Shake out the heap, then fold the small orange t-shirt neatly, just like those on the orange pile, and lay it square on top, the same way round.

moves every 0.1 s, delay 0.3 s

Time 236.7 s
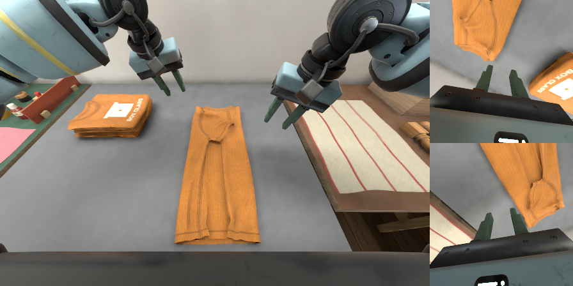C552 R539571318483598509408481533038e615535278 L469569349517595526403521485037e400537290 E500552

R492508519495514503500 L505510507493485496500
R493508520496514502500 L505509507493484496500
R493508520496514502500 L505509507493484496500
R492508520495514503500 L505509507493485496500
R492508520495514503500 L505509507493485496500
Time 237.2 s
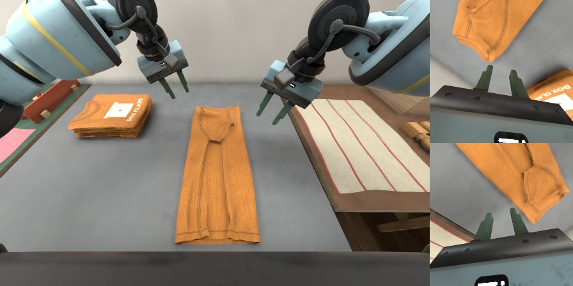C552 R536575327480598505418480554038e610537282 L471573352518596519411524461037e405539292 E500552

R492507520496514503500 L505509507493485496500
R492507520496514503500 L506509507493485496500
R493508520495514503500 L506509507493484496503
R493508520495514503500 L506509508493484496500
R492508520496514503500 L505509508493485495500
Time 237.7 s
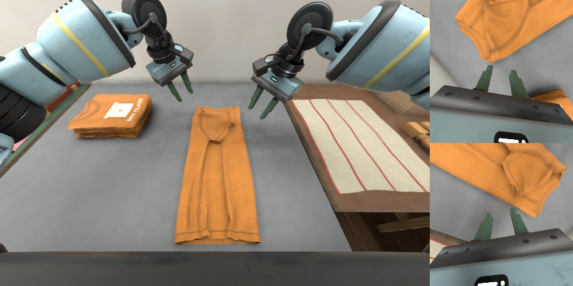C552 R531579338476597502437482575038e603539287 L474578356521597512429523434037e411541294 E500552

R492508520496514503500 L505508507493485495500
R492508519495514503500 L505508507493485496500
R492507520495513503500 L506508508493485496500
R493507521496514503500 L506509508493485496500
R493507520496514502500 L506509507493485496500
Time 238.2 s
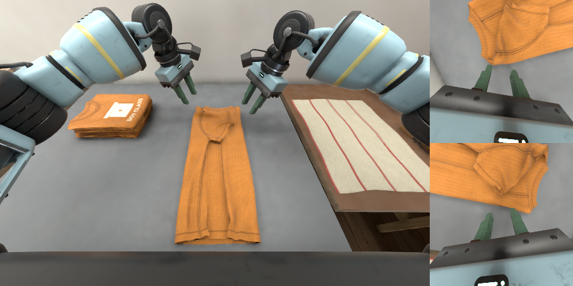C552 R527584349470596500460488591038e595542291 L477583360527596505454518413040e417544296 E500552

R492508520496514502503 L506509507493484496500
R492508520495514503500 L505509508493484496500
R493508520495513503500 L505508508493485496500
R494506517497511502500 L505506507494488496500
R495504512498508501500 L504505504496492497500
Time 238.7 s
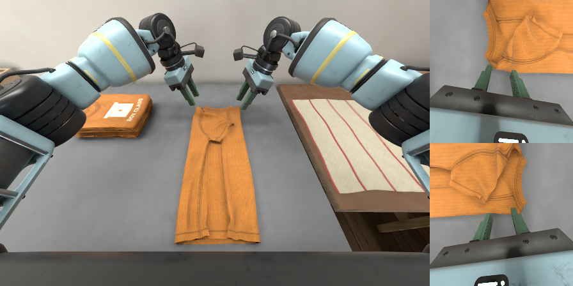C552 R523588360466594500486495599041e585544295 L480588364533594501483507402040e423546297 E500552

R497502506499504501500 L502503502498496499500
hold
hold
hold
hold
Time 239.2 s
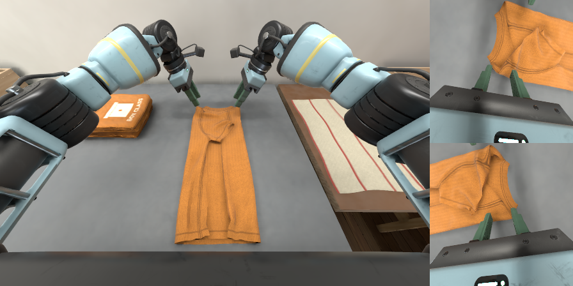C552 R521590366462593500501500600041e575545297 L482591367538593499499499400040e428548298 E500552

R502503503500500499500 L499503501500499501500
R504507505500501497503 L499507502500499502505
R505511507500500496500 L500511503500500504500
R505514507500500496500 L500514503501500504500
R504516504500500496500 L501516502501500503500
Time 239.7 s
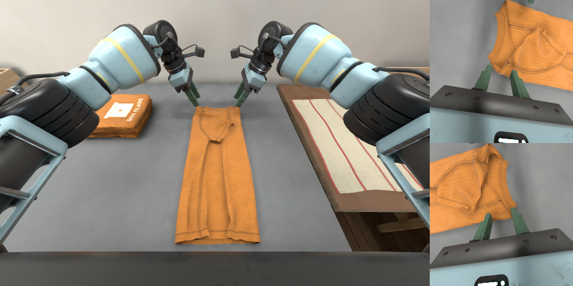C552 R521591367463593500501500600041e574546297 L482591367536593500500500400040e429548298 E500552

R502516502 L500517501500500502500
R500513501501500499500 L501513501
R499509500 L500510500
L501506499
R500501500 L500502500
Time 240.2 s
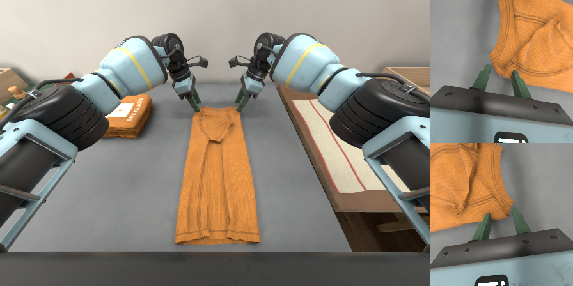C552 R523599369469595500501500600044e569548298 L482599368531595500499500400045e432550298 E500552

hold
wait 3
R500501500
R499502500 L501502500
R499502500 L501503500
R499503500 L501503500
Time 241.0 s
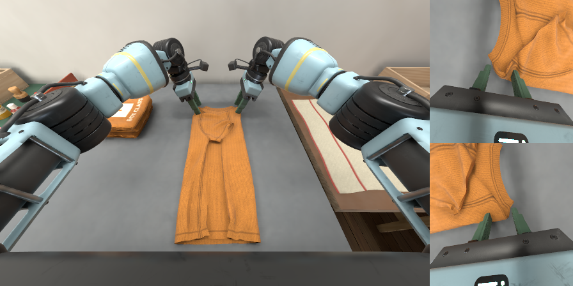C552 R523601369469595501501499600044e569549298 L482601368531595500500500400045e433552298 E500552

L501503500
R499503500 L501504500
L501503500
R500502500 L501504500
R500502501 L501504500
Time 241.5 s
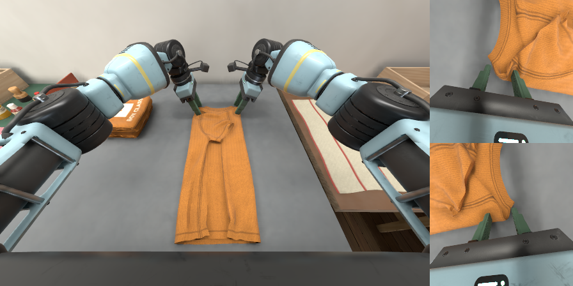C552 R523602369469595501501499600044e569549298 L482603368531595500500500400045e433552298 E500552

hold
hold
hold
hold
R499501500500500500494 L501504500500500501495
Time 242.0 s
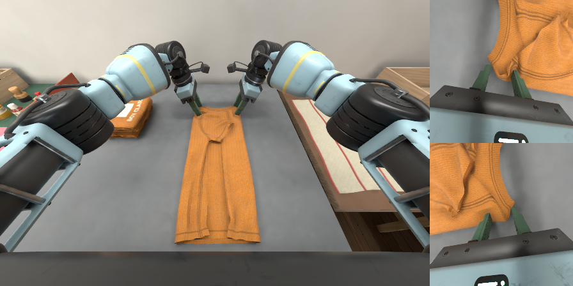C552 R523603369469595501501499600044e569550298 L483603368531595500499500400045e434552298 E500552

R499502499 L501504499
R500502498500500500493 L500503498501500500494
R500502498 L499504498
R500502498500500500492 L499504498500500500492
R500503497 L499504497
R500503498500500500495 L499504498500500500495
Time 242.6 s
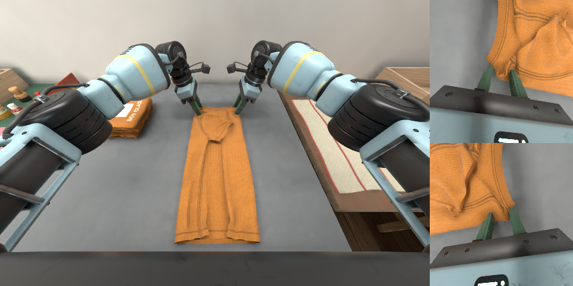C552 R522603369469595501501500600033e569550298 L483603367531595500499500400035e433553298 E500552

R500503498 L499504498
R500503498500501500494 L499505498500499500493
R500503497 L500505497
R500503498500500500495 L499504498500500501495
R500503498 L499505497
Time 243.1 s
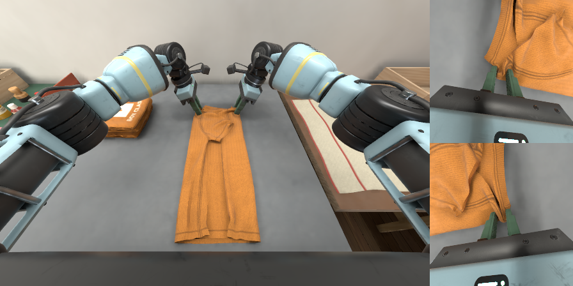C552 R522603367469595501501499600015e572550297 L483603366531595500499500400016e430553298 E500552

R500504498500500500497 L499505498499500500496
R500503497 L499505497499500500500
R500503497 L499505497
R500504497 L499505497
R500504498499500499500
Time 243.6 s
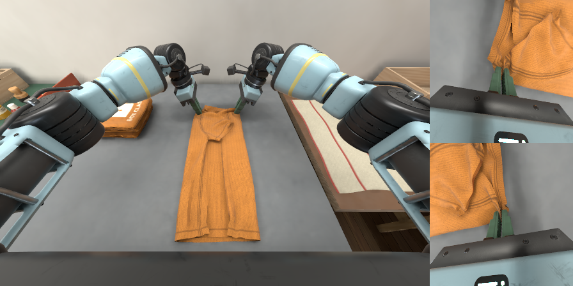C552 R522603366469595501501499600005e574551297 L483603365531595500499500400005e428554298 E500552

hold
L499505499
hold
R500503499
hold
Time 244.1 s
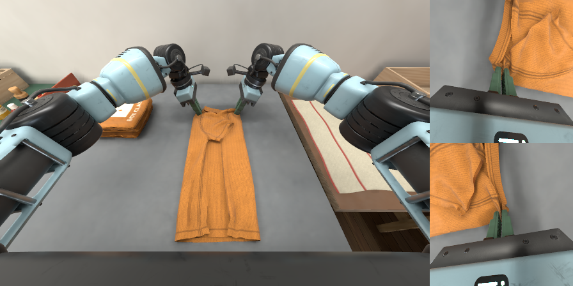C552 R522603365469595501501499600005e575551297 L483603364531595500499501400005e427554298 E500552

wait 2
R500497499 L499498499
R501489497 L499490497
R501479494500499501495 L499481495
R501473490 L499474492
R501473486501500501500 L499473487501500500500
R500474482503500501500 L499475483503500499500
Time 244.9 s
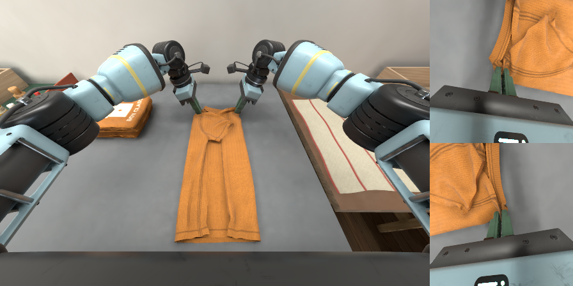C552 R522600364469595501501500600005e576549296 L483600363531595500499500400005e426553297 E500552

R500478479504500502500 L499478478503500498500
R500479476504500502500 L500479475503501498500
R500483475504500502500 L500483474504501498500
R500486474504500501500 L500486474505500499500
R500488473505499500500 L499488473505500500500
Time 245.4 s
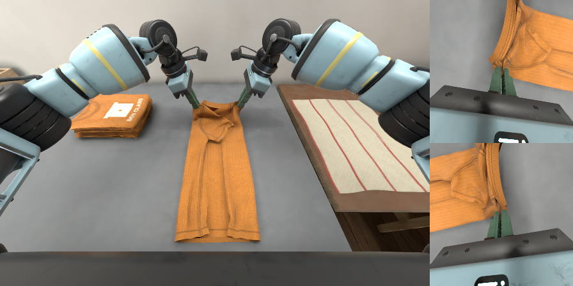C552 R522586355467594506501494600003e588544294 L482587354533594504500505400005e415549296 E500552

R500489472506499500500 L499489472506500500500
R500491471506500500500 L500492471506500500500
R500494471506500500500 L500494471506500500500
R500496471506500500500 L499496471506500500500
R500498471507500500500e518494488 L499498472506500500500
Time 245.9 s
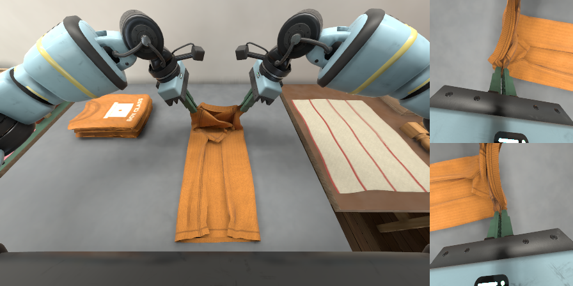C552 R522579340466593515501484599003e601541288 L482579339534593515499516401005e402547291 E500552

R500499471508500500500 L500500471507500500500
R500500472507500500500 L500500472507500500500
R500500478505500500500 L499500477506501500500
R500500484504500500500 L499500484504501500500
R500500492 L500501492
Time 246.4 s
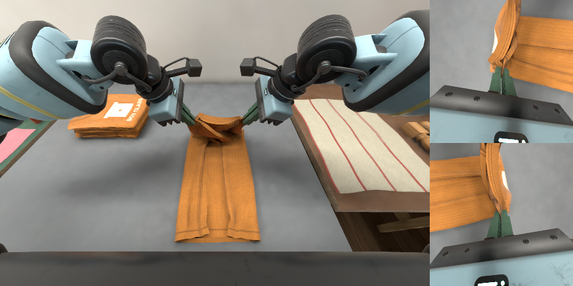C552 R522577324466590528501471596003e611539282 L482578323534590527500529404005e393547286 E500552

hold
R500500500
L500500500
hold
hold
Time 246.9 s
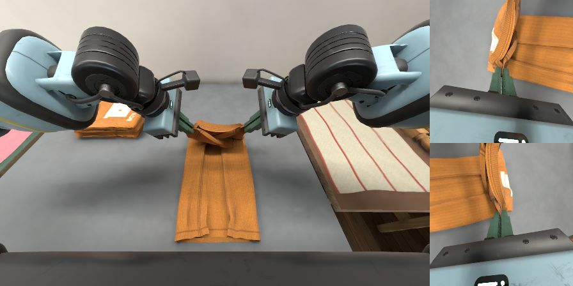C552 R522577318466588532501466594003e614539280 L482578317534589531499534406005e390547284 E500552

hold
L500500499
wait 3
B495500500
B483500500
R500499498501500500500 B468500500
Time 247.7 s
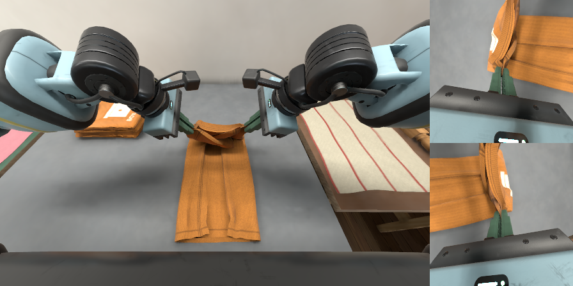C552 R522577318466588532501466594003e614539280 L482578317534589531499534406005e390547285 E500552

B455500500
B450500500
B456500500
B468500500
B485500500
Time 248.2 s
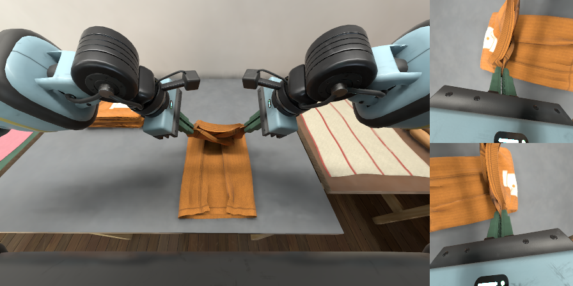C552 R522577318466588532501466594003e614539282 L482578317534589531499533406005e390547287 E500552

hold
hold
hold
hold
hold
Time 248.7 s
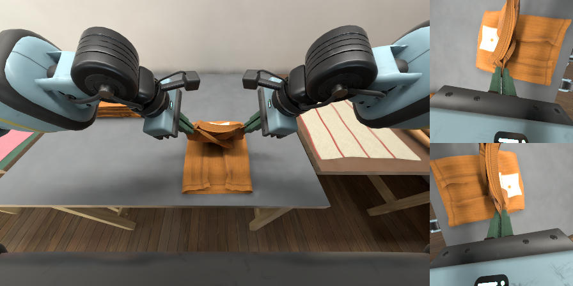C552 R522577318466588533501466594003e614539279 L482578317534589531499534406005e390547284 E500552

hold
hold
hold
R500500495 L499500495
R499502490 L499501490500500499500
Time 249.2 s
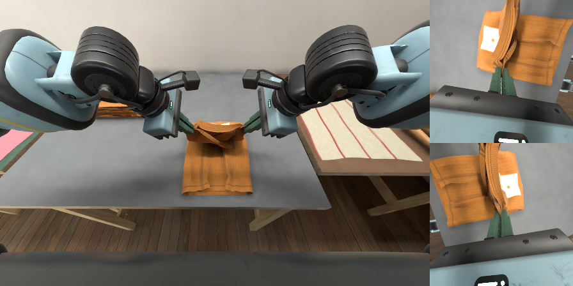C552 R522577318466588532501466594003e614539279 L482578317534589531499534406005e390547284 E500552

R499503484500500501500 L498503485
R499505480500499502500 L498505481500501499500
R499506479 L498506480500501498500
R499507479500499501500 L499507480
R499509479499499501500 L499508480499500499500
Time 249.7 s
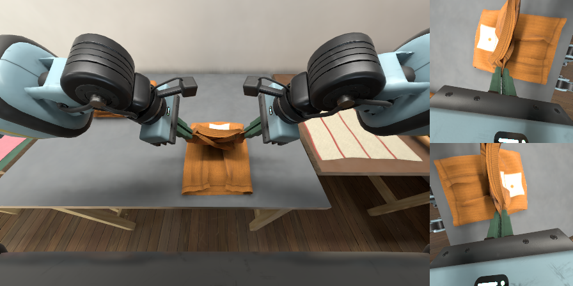C552 R521578313465588532501466594003e615539279 L481579312535588531499534406005e389547283 E500552

R500510480498500501500 L499510481
R500511481497500501500 L500512481497500500500
R500513481496500500500e503502498 L500513481496500500500
R500514482496500500500 L500514482496500500500
R499515483497500500500 L499515483497500500500
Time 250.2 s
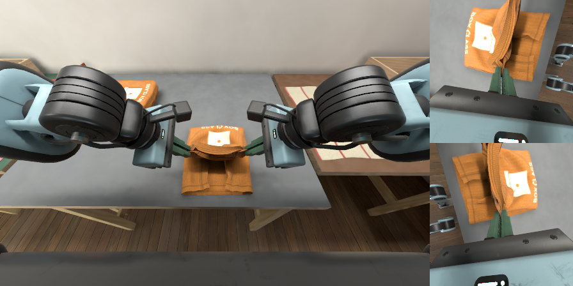C552 R521582302463588531501467595003e617542277 L481583301538588530499533406005e385550281 E500552

R500517485 L499517484
R500516486 L500516487
R500513489 L500514490
R500510493 L500510493
R500506497 L500506496
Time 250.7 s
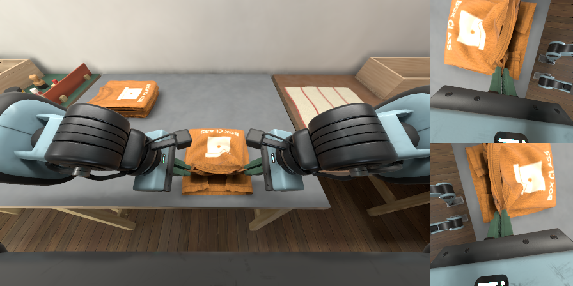C552 R521591293463589526501472596003e618545276 L481592292538589526499528404005e384555280 E500552

hold
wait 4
R500500501 L500500501
hold
L499500501
hold
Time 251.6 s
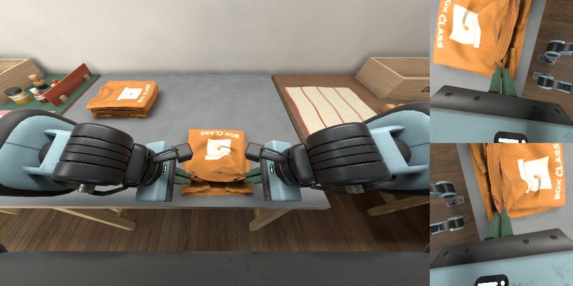C552 R521595290463589526501472596003e618548276 L481595290538589526499528404005e384558279 E500552

L500500500
R500500500499500500500 L500501500499500500500
R500503499497500500500 L500504498496500500500e499498500
R500506497495500500500 L501506496494500500500
R500505497496500500500 L501504497
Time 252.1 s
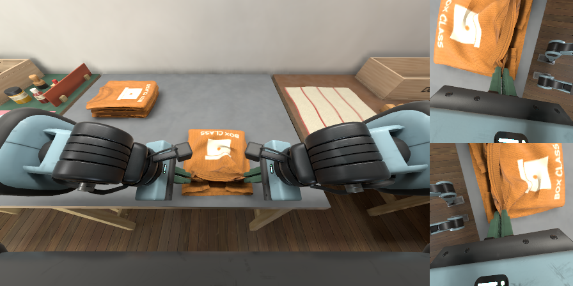C552 R521595290463589526501472596003e618548276 L481595290538589526499528404005e384558279 E500552

R500502499
hold
hold
R501499498498500500512 L500500499498500500510
R501499497497500500527 L499500497497500500525
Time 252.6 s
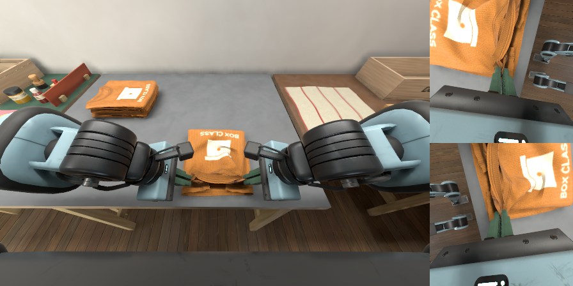C552 R521597289463590521501477597003e618549276 L481597289538590520499522403005e384558279 E500552

R500499496497500500500 L499499496497500500500
R500499496496500500500 L500499496497500500500
L500499498
L500500499
R500500500
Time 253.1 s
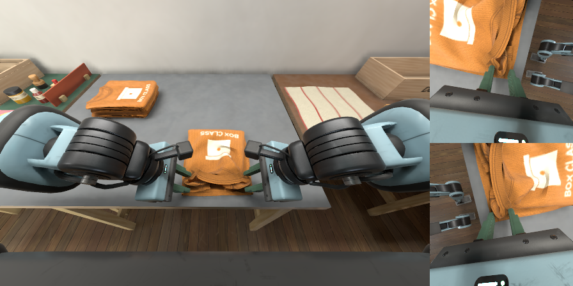C552 R521596288463591517501482598030e618549276 L481597287538591517499518402030e384558279 E500552

hold
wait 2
R500499495498500499500 L500498495498500500500
R500497490496500499500 L500496491495501500503
R499493488494500500500e500493501 L500493489493501500500
R499491489493500500503 L500490489492500501500
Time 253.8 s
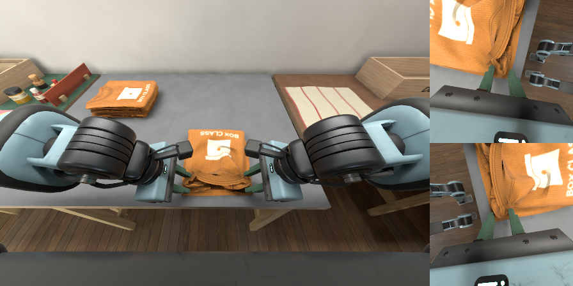C552 R521596287463591516501484599030e618549276 L481597287538591516499517401030e384558279 E500552

R500488493494500500500 L500487493494500500500
R500486497 L500486497497500500500
R500485500498500500500 L500485500498500500500
R500484502498500500500 L501483502498500500500
R500485502 L500485502
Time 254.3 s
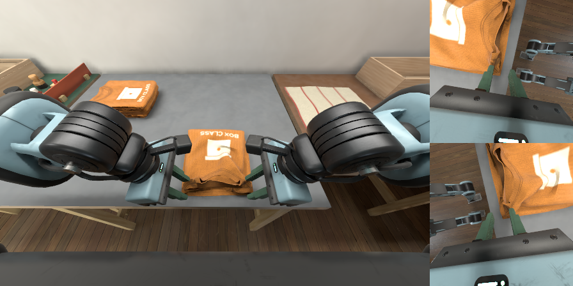C552 R521591282463593506501494600033e618546277 L481591282538593505499506400033e385556280 E500552

R500489502499499500500 L500489502499500500500
R500494501 L500494501
hold
hold
hold
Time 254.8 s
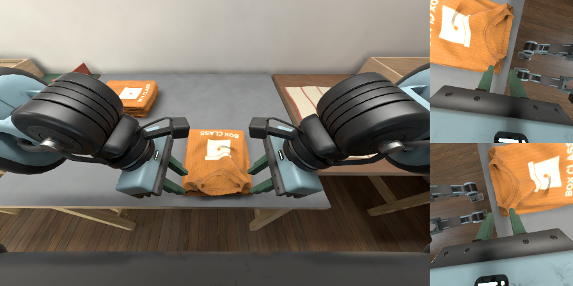C552 R521584283463593504500496600033e617542277 L481584283537593503499503400033e386552281 E500552

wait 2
R498502505499501500495 L501502505499500500496
R496505511499501500485 L502505511499500500485
R495508517499500500500 L503509515499500500500
R495511518498500500491e494504505 L503511517499500500492e504504502
R496514515 L503514515498499500500e502505501
R498515511499500500500 L502516511
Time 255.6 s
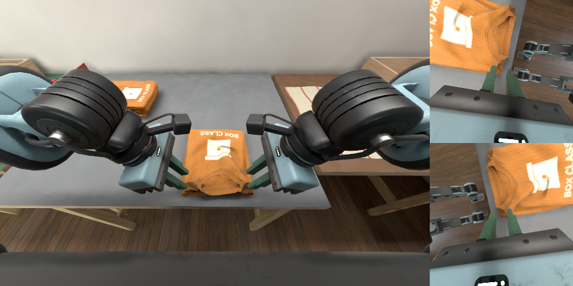C552 R520585285463593503501497600019e616543278 L481585285537593502499502400018e386552281 E500552

R499518507 L501519507
R499520505 L500520505
R500518503 L499518503
R500513501 L500513501
R500508500500501501497 L500507500500500500497
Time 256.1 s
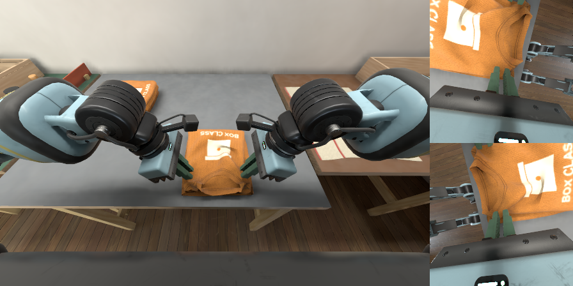C552 R518592292463593500501500600009e614547280 L483593292537593500499500400010e387556282 E500552

hold
R501500500500500500506 L500501500500500500506
L500500500
R500500500
R500500500500500500497 L500500500500500500497
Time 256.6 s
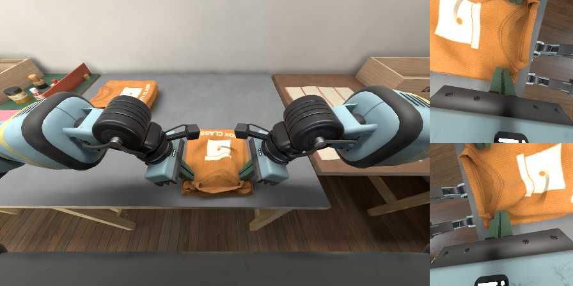C552 R518599293462593501502500600002e614550279 L482599292537593500499500400004e387560281 E500552

L500500500
L500500500500500500507
R500500500500500500507
hold
hold
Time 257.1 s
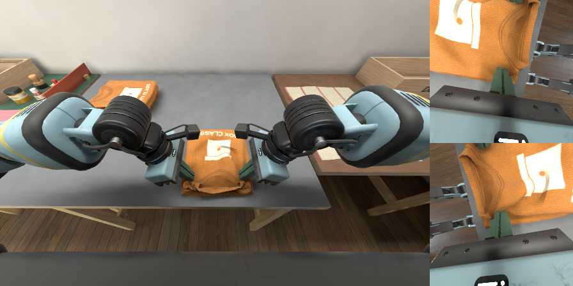C552 R518599293462593501501500600002e615550279 L482599292537593500499500400002e387560281 E500552

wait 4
R499501500 L500501500
L501502500
R500501500 L501502500
R500501500 L501502500
L501502500
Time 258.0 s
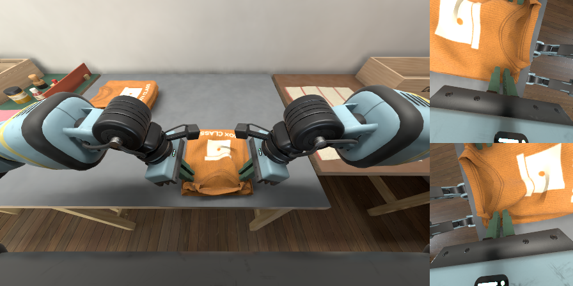C552 R518599293462593501501500600007e614550279 L482599292537593500499500400008e387560281 E500552

R499502500 L501502500
L500502500
L500502500
L501502500
L501502500
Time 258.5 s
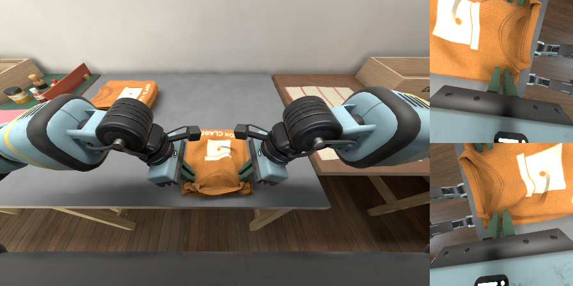C552 R518599293462593501501500600007e614551280 L483600292537593500499500400008e387560281 E500552

R500501500
L500501500
hold
hold
hold
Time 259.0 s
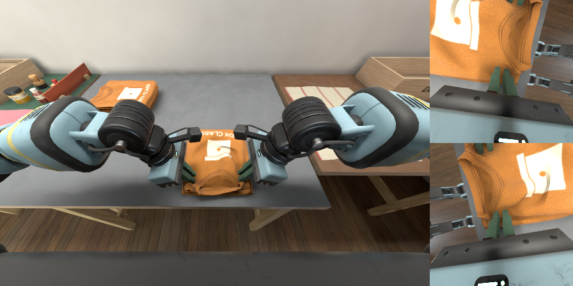C552 R518600293462593501501500600007e614551280 L483601292537593500499500400008e387561281 E500552

hold
R500502500 L500501500
R500503500 L500502500
R500504500 L500503500
R501504500 L500503500
R501503500
hold
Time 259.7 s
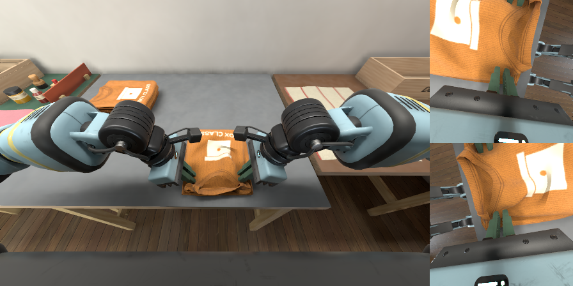C552 R518600293462593501501500600007e614551280 L483601292537593500499500400008e387561281 E500552

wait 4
R500502500
hold
R500501500
hold
hold
hold
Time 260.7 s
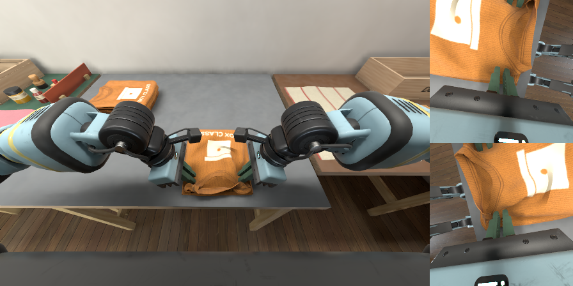C552 R518601293462593501501500600007e614552279 L483602292537593500499500400008e387561281 E500552

R500501498 L500502498
R500501496 L500502496
R500501494 L500502493
R500502492 L500502491
R500501491 L500502490
R500501491 L500502491
R500502491 L500502490
R500502491 L500503490
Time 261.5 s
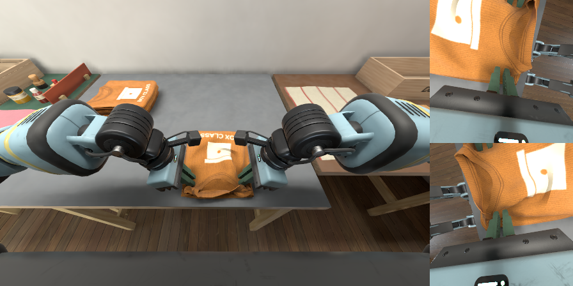C552 R518602291462593501501500600007e615552279 L483602290538593500499500400008e387561280 E500552

R500501492 L500503492
R500501495 L500502494
hold
hold
hold
